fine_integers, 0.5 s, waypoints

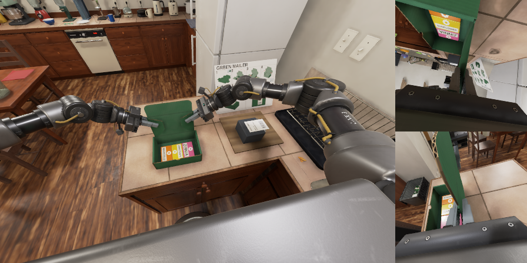R 563 -60 177, 0 85 -53, 100 0 0, 8. L 565 94 178, -1 -85 -52, 100 -2 0, 7. Head -12 52. Camera 124 -16 644, 60 -13 -79, -21 -98 0
56342,-5977,17656,-16069,-16117,-8943,798,56487,9413,17756,16210,15888,-9025,748,-2078,9092

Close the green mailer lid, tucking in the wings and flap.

53943,-5879,16789,-14922,-18744,-12988,720,54198,9383,16735,16566,13121,-5158,527,-2075,9090
